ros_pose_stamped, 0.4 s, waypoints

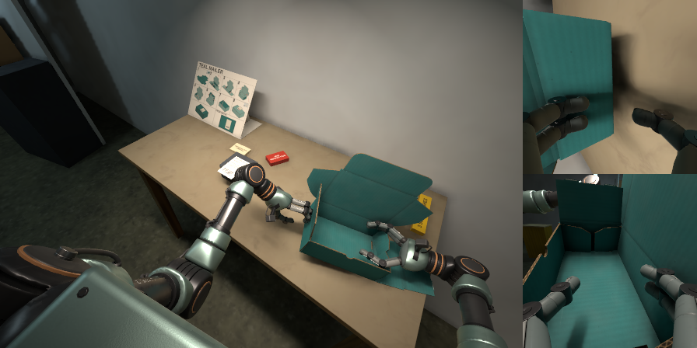R 558 -115 79, 6 99 -12, 99 -5 11, 77, tips 0 -46 145, 12 45 147, -12 52 146. L 534 93 75, 13 -71 -69, -2 70 -72, 47, tips 0 33 129, 12 -30 131, -12 -32 130. Base. Camera 119 37 694, 63 30 -71, 43 -90 0
right_pose: {position: {x: 0.5580, y: -0.1155, z: 0.0789}, orientation: {x: -0.517, y: -0.542, z: -0.508, w: 0.425}}
right_gripper: {position: 0.0773}
right_thumb: {thumb_x: 0.0000, thumb_y: -0.0460, thumb_z: 0.1455}
right_index: {index_x: 0.0115, index_y: 0.0453, index_z: 0.1465}
right_middle: {middle_x: -0.0115, middle_y: 0.0516, middle_z: 0.1459}
left_pose: {position: {x: 0.5340, y: 0.0934, z: 0.0750}, orientation: {x: -0.035, y: 0.920, z: -0.387, w: 0.053}}
left_gripper: {position: 0.0470}
left_thumb: {thumb_x: 0.0000, thumb_y: 0.0331, thumb_z: 0.1295}
left_index: {index_x: 0.0115, index_y: -0.0304, index_z: 0.1310}
left_middle: {middle_x: -0.0115, middle_y: -0.0315, middle_z: 0.1300}
base: {forward: 0.0000, left: 0.0000, turn_left: 0.000}

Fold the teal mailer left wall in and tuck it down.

right_pose: {position: {x: 0.5536, y: -0.1134, z: 0.0653}, orientation: {x: -0.518, y: -0.524, z: -0.503, w: 0.451}}
right_gripper: {position: 0.0702}
right_thumb: {thumb_x: 0.0000, thumb_y: -0.0441, thumb_z: 0.1455}
right_index: {index_x: 0.0115, index_y: 0.0440, index_z: 0.1465}
right_middle: {middle_x: -0.0115, middle_y: 0.0457, middle_z: 0.1469}
left_pose: {position: {x: 0.5118, y: 0.0822, z: 0.0792}, orientation: {x: -0.180, y: 0.878, z: -0.418, w: -0.146}}
left_gripper: {position: 0.0491}
left_thumb: {thumb_x: 0.0000, thumb_y: 0.0329, thumb_z: 0.1294}
left_index: {index_x: 0.0115, index_y: -0.0318, index_z: 0.1309}
left_middle: {middle_x: -0.0115, middle_y: -0.0344, middle_z: 0.1320}
base: {forward: -0.0002, left: 0.0000, turn_left: 0.000}
